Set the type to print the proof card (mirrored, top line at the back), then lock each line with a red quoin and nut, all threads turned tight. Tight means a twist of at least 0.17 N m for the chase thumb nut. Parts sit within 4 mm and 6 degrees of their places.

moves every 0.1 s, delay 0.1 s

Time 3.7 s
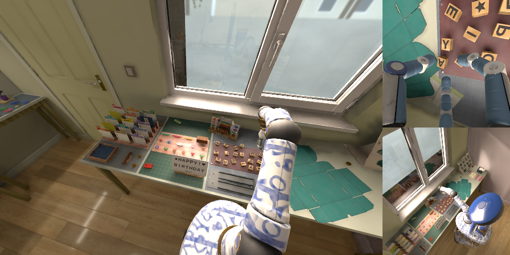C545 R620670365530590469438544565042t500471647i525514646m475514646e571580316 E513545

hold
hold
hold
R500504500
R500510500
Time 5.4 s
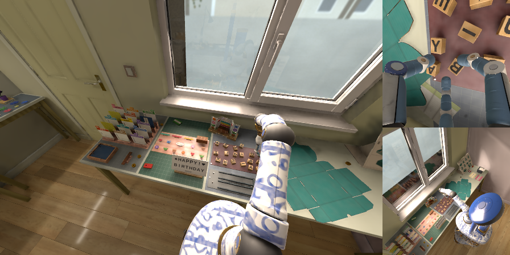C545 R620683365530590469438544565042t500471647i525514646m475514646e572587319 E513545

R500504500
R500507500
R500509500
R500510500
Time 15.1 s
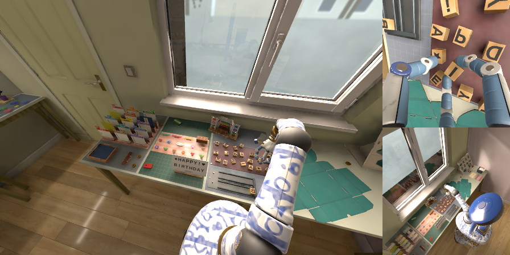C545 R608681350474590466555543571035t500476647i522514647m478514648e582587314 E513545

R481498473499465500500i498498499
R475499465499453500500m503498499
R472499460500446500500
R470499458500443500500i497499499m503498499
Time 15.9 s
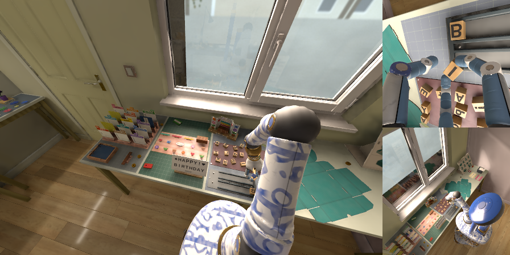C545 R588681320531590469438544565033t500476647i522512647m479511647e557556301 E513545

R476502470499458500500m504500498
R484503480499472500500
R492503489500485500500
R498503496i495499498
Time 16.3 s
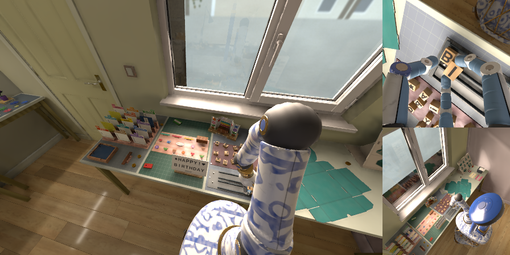C545 R579681310542590489413544524033t500476647i522512647m479512646e545547292 E513545

hold
Rm504500499
R500500500
hold
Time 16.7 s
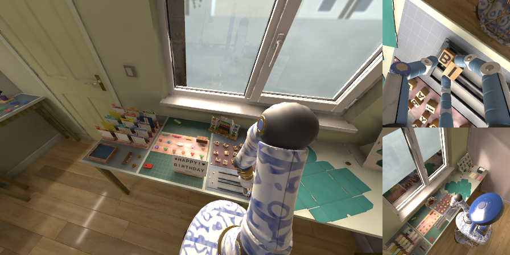C545 R579682310543590490413544522032t500476647i521512646m479512646e544547292 E513545

Ri495499499m505500499
hold
R500501500
R500503501500499500500
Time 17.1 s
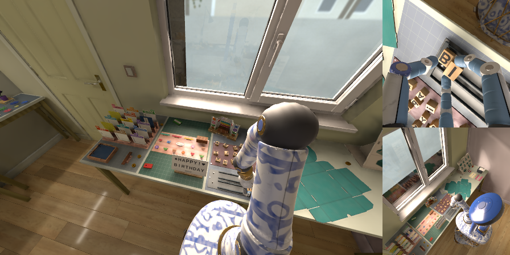C545 R579682310543590490413544522033t500476647i521512647m479512647e544547292 E513545

R500505501
R500506500m506499499
R502507500
R503508500
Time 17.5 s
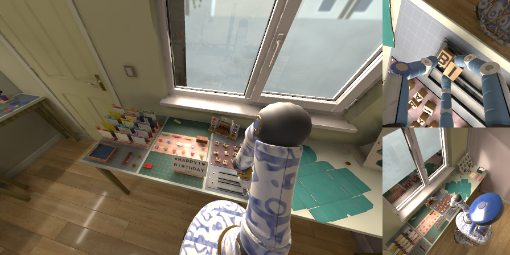C545 R579684310543590490413544521032t500476647i521512647m479512647e543549295 E513545

R503508499i494500498
R503506499
R502504499m506499498
R501502500t500498500i496500498m504499498
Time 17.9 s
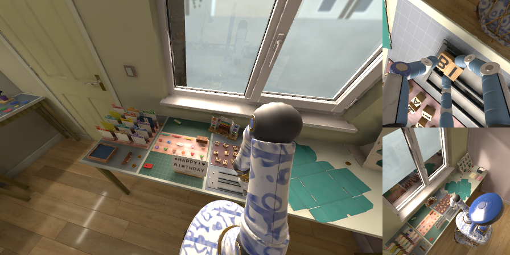C545 R580687310543590490413544521033t500476647i521513647m479513647e543551298 E513545

R501501500t500494499i500502498m500501498
Rm499502498
Rt500497500i501502499m499502499
Ri501501500m499501500
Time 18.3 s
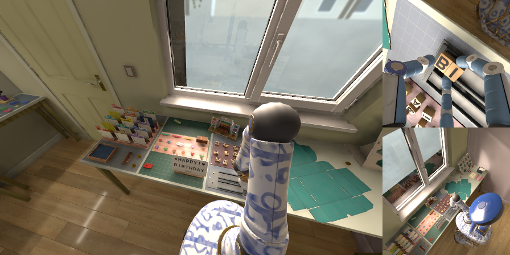C545 R580688310543590490413544521039t500471646i522514645m478514646e543552299 E513545

Ri502501500m498501500
Ri502500501m498500501
Ri502500501m498500501
R500499500
R500495500m499500500
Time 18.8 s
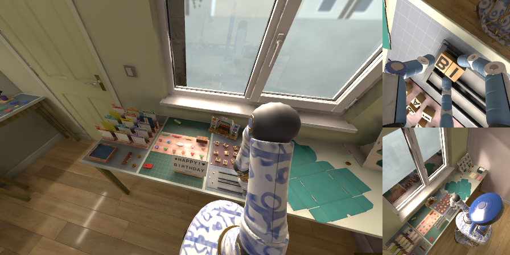C545 R580688310543590490413544521042t500471647i525515646m475515646e543552299 E513545

R500491500
R499487501
R497485505
R491489516
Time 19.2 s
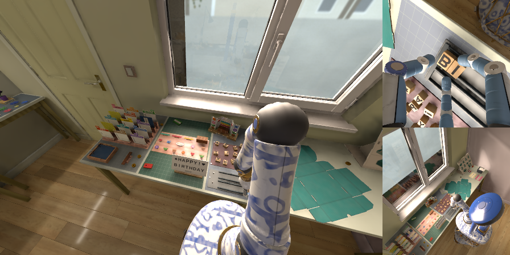C545 R580684310543590490413544521043t500471647i525515646m475515646e544549295 E513545

R484494529499502500500
R476498543499503500500
R470499552500503501500
R467500556501503501500
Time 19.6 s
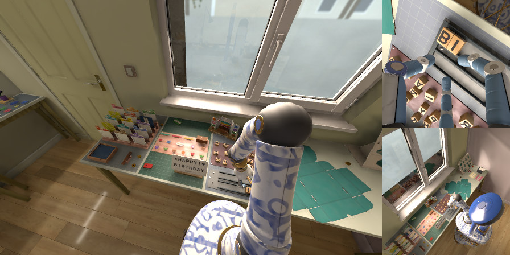C545 R574681322543590489413544523043t500471647i525515646m475515646e544550296 E513545

R467500556501503500500
R471501550500502500500
R477501541500502500500
R485502526
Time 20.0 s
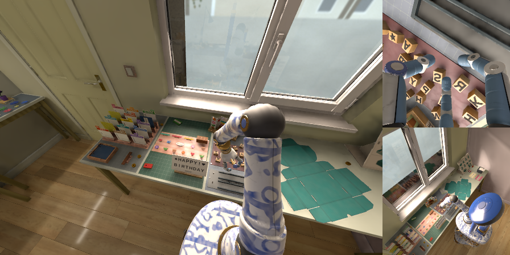C545 R560681345542590486414544527043t500471647i525515646m475515646e541558306 E513545

R493504512
R498504504
R500503501
hold
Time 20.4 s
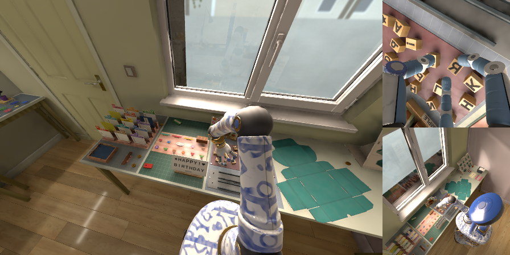C545 R556683353542590486415544528043t500471647i525515646m475515646e539563311 E513545

hold
hold
R501502500
R501505501
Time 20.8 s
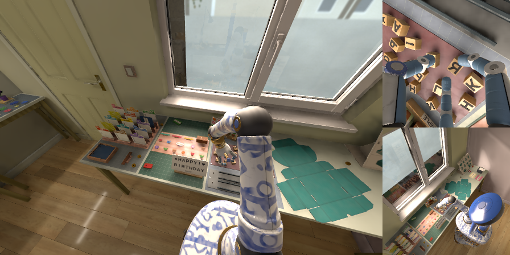C545 R556683353542590487414544528043t500471647i525515646m475515646e539563311 E513545

R501507501
R501509501
R500509500
R500508500t500503500i499498500m502499500
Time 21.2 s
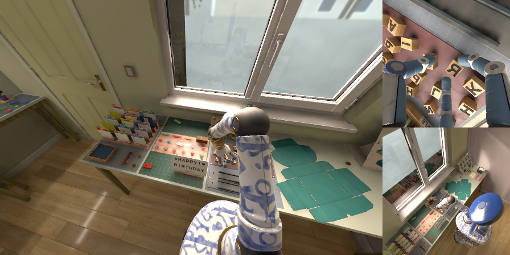C545 R557687353542590486415544528043t500471647i525515646m475515646e539565312 E513545

R500506500t500505500i497497500m504497500
hold
Rt500501500i499500500m501499500
R500500500t500507498i492496497m508495497
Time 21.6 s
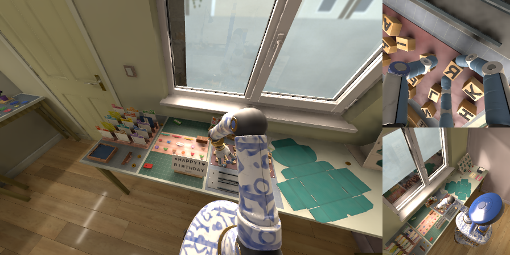C545 R557689353542590486414544528035t500476647i523513646m478513646e539566314 E513545

Rt500514494i483491492m516491492
Rt500517492i479488489m521488489
Rt500494502i500502501m500503501
R500499500i501505503m499505503
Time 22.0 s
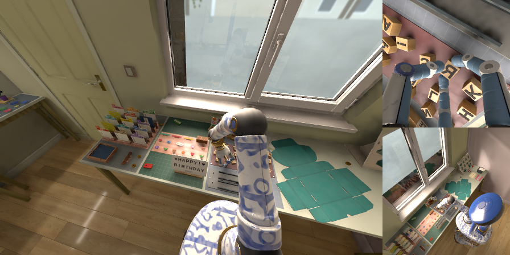C545 R557689353542590486414544528020t500489641i520506644m480506644e539566314 E513545

R500495500t500487506i501506503m499506503
R500490500t500496501i499504501m501505501
R500486499t500499500i498503500
R500483499500501500500m502502500
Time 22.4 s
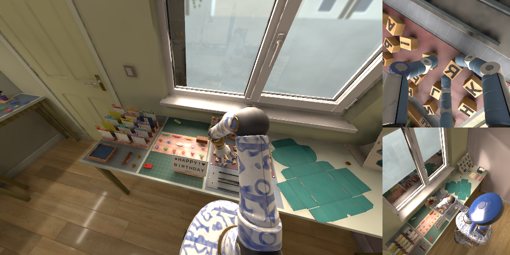C545 R557686353542590487414544528035t500476647i522513648m478513648e539565313 E513545

R501484498500504500500
R502488495500509500500i498500499m502499499
R504494490500522500500i497499499m503499499
R507498482500536500500i497498499m503498498
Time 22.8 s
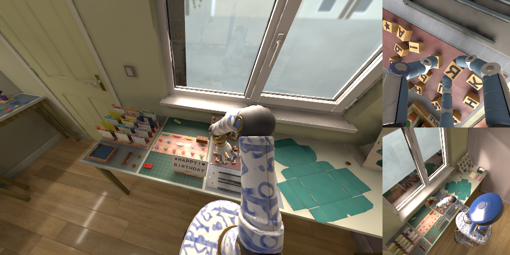C545 R557680351540590483418544537035t500476646i522514647m478514648e540561310 E513545

R508500477500547500500
R509500474500553501500i497498499m503498498
R509500473500556501500m503498499
R509500472499557501500i496498499
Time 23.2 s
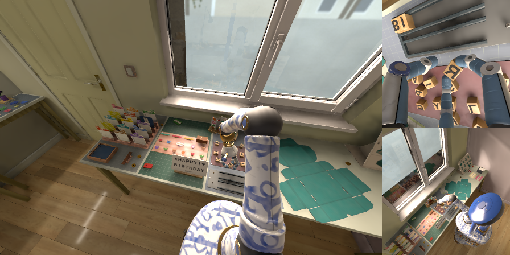C545 R560680341519590461462543582034t500476646i522513647m479513646e545562310 E513545

R509500472499557501500
R509500473500557500500
R509500474500557500500i496499498m504499499
R510499474500557501500
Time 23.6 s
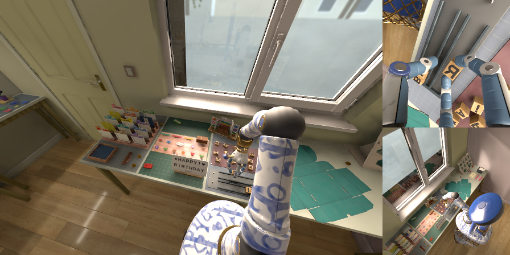C545 R562680329483590461537543582033t500476646i521512647m478512647e555560306 E513545

R510499474500556501500
R510500475500556501500i496499499m505499499
R509500476500554501500
R509500478500550500500
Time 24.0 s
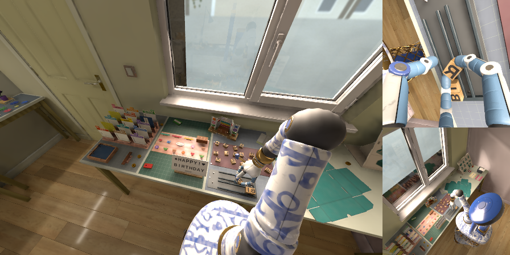C545 R565680319458590487586543526033t500476646i521512647m479512647e564554296 E513545

R507502483500539500500
R505503489500526500500
R503503495500514500500
R501502498
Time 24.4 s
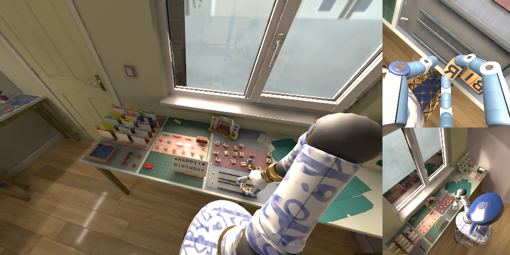C545 R568681313458590510588543480033t500476646i521512647m479512647e568550287 E513545

Ri495499498m505499498
hold
R500500500
hold
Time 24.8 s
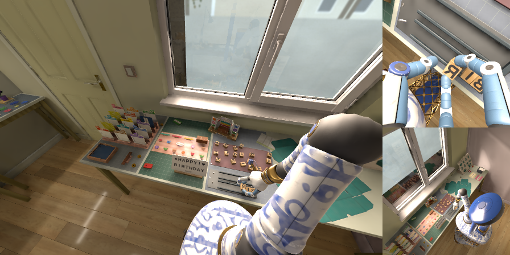C545 R568681313458590510587543478032t500476646i521511646m479511647e569550286 E513545

Ri494500499m506500499
R500501500
R500503500
R500505500
R500507500
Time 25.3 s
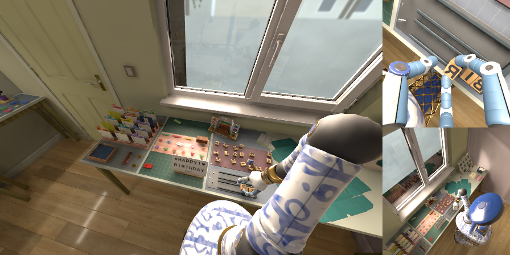C545 R568682313458590510587543478033t500476646i521512647m479512647e570550287 E513545

R501508500m506499498
R503509499
R504508499
R503507499i493499498
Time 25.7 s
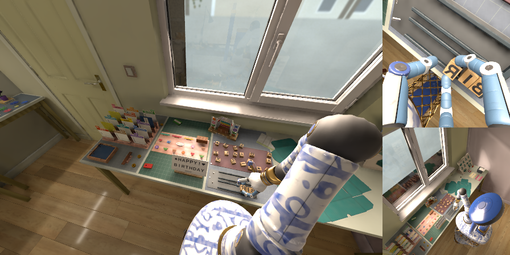C545 R569686312458590510587543478033t500476646i521512647m479512647e572552289 E513545

R502505500m506499497
Rt500497501i496501498m504501498
R501501500t500495500i499503498m500503498
Rt500495500i500503498m500503498
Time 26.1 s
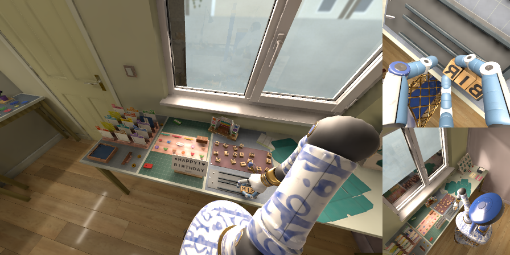C545 R570688312458590510587543479033t500475647i521512647m479512646e574554290 E513545

Ri500503499m499502499
Ri501502499m499502499
Ri501501500m499501500
Ri502500500m498501501
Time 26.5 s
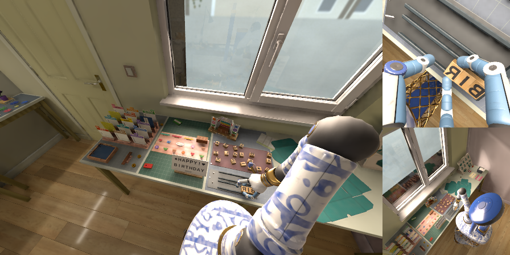C545 R570688312458590510587543479040t500471647i522515645m477515645e574554290 E513545

Ri503499501m498499501
R500499500m498499501
R500495500m499499501
R500491500i501500501
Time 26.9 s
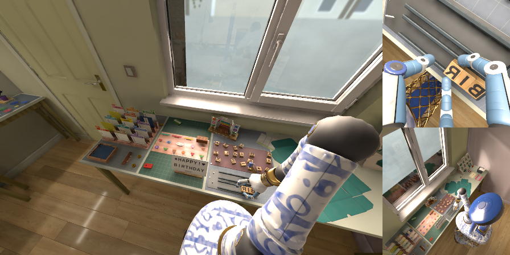C545 R570688312458590510587543478043t500471647i525515646m475515646e574554290 E513545

R500486502
R501485506
R504489518500502500500
R508494532500505500500
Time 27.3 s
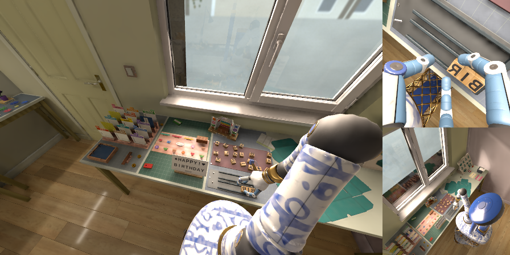C545 R570682315458590511588543478043t500471647i526515647m474515647e571551288 E513545

R511498548500507500500
R514499559500508501500
R515500564500509500500
R516500565501509500500
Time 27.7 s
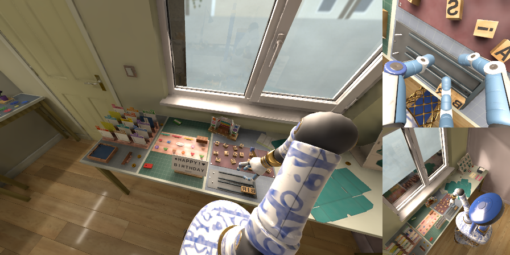C545 R576681336459590514584544469043t500471647i526515647m475515647e570555294 E513545

R515499566501509500500
R516500566501509500500
R516500566501509499500
R516500564501509499500
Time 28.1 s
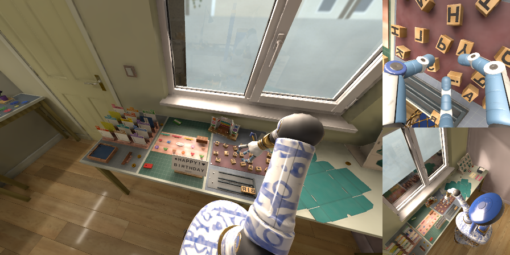C545 R583681365461590519580543458043t500471647i526515647m475515647e570566306 E513545

R513500556501509500500
R511502544502507500500
R507503528502504499500
R504504514
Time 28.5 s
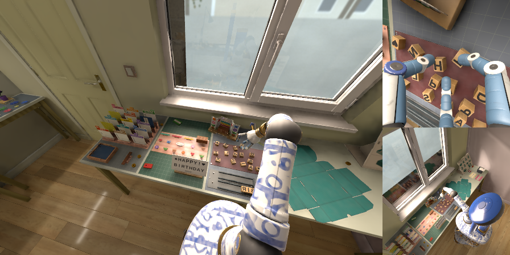C545 R589682386463590523575543450043t500470647i526515647m475515647e571579316 E513545

R502503505501502500500
R501503501
hold
hold
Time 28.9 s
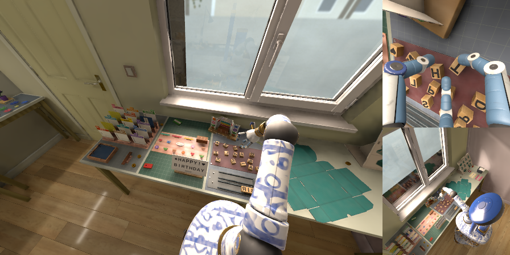C545 R589683389464590524574544449043t500470647i526515647m475515647e571583318 E513545

hold
R501502500
R501504500
R501507500
R501510499
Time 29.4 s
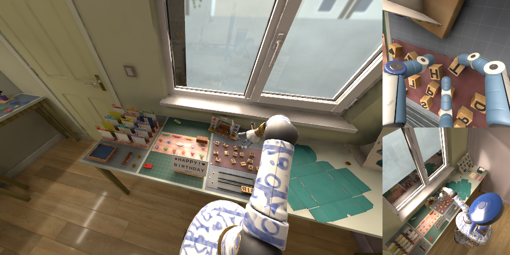C545 R590684389464590524574544449043t500470647i526515647m475515647e572583318 E513545

R500510500
R500508500t500503500i497498500m503498500
R500505500t500505500i495497500m505497500
R500503500t500505500
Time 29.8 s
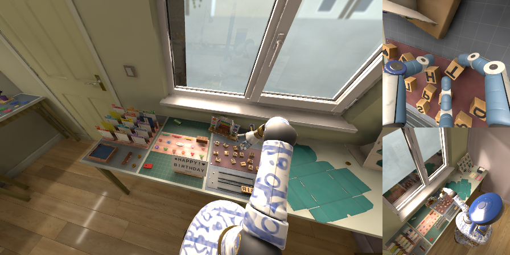C545 R590688388464590524574544449042t500471647i525515647m475514647e572585319 E513545

R500501500t500504499i494497498m506497498
Rt500511496i485492493m515492493
Rt500501500i499500500m501500500
Ri499501501
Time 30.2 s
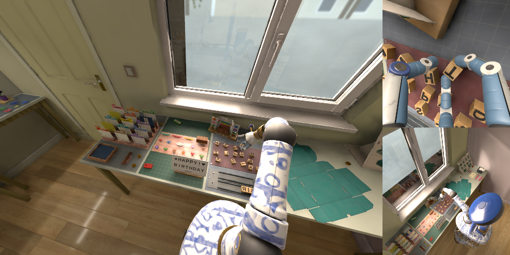C545 R590689388464590524574544449030t500479645i521511646m479510646e573586319 E513545

Rt500495502i499503501
R500499500i498502500m501502500
R500495500m502502500
R500490500
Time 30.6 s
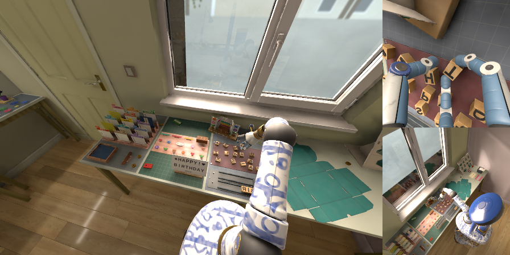C545 R590689388464590524574544449033t500477646i522512647m478512647e573586319 E513545

R500485499i498500499
R500482499i497500499m503500499
R499484497500496500500m503499499
R498488493500491500500i497499499
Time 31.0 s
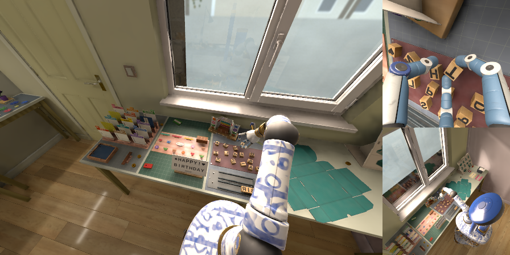C545 R590683388464590524574544449034t500477646i522513647m478514647e572582317 E513545

R494493484500478500500m503498499
R490498472500464500500m504498499
R488500464500453500500
R486500459500447500500i496499499
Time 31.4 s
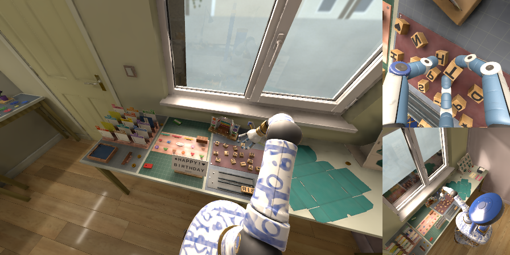C545 R587680381458590512587543475033t500477646i522513647m478512647e572581316 E513545

R486500457499444500500
R486500456499442500500i496499499
R486500456499442500500m504499498
R486500456499443500500
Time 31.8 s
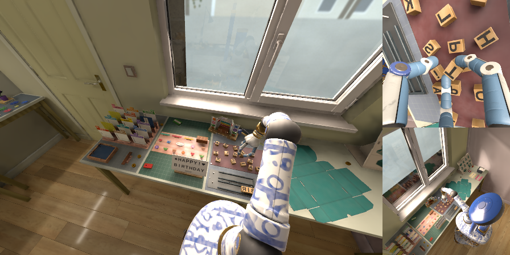C545 R581680362463590479578543546033t500477646i521512647m479512647e570578316 E513545

R486500457499443500500
R487500458499442499500i495499498
R487499458499442499500m504499499
R486499458499442499500
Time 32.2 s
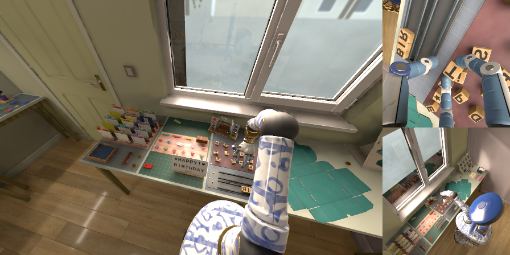C545 R576680343492591458517542589032t500477646i521512647m479512646e560568312 E513545

R486500459499442499500i495499499m505500499
R486500460499443499500
R487500461499445499500
R487500463499448500500
